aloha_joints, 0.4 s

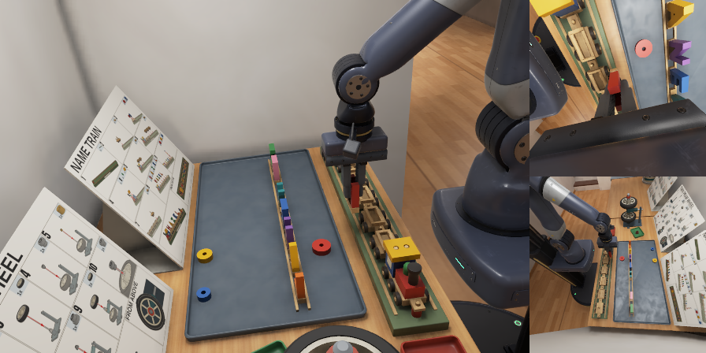R joints 6 12 118 -1 50 84, 347 -30 124, 1 -1 -100, 100 1 1, 12. Torso joints 448. Base. Camera 518 661 601, -1 -85 -52, -99 7 -10
[0.098, 0.211, 2.055, -0.012, 0.865, 1.472, 0.11, 0.448, 0.000, 0.000, 0.000]

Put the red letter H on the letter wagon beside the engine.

[-0.138, 0.165, 2.205, -0.003, 0.763, 1.706, 0.06, 0.448, 0.000, 0.000, 0.000]
